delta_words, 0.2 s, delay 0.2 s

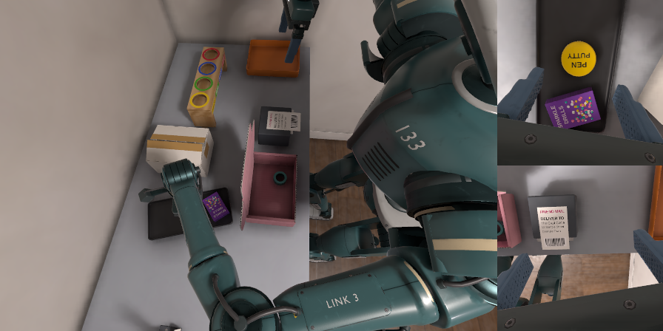R 79 437 563, -17 98 -1, -7 0 100, 110. L -209 652 185, -20 98 -1, -5 0 100, 76. Base. Camera 756, -4 91 42, 100 5 0

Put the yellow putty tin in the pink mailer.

R right 0 L left 14 down 68 near 3 cw 1 B500500500
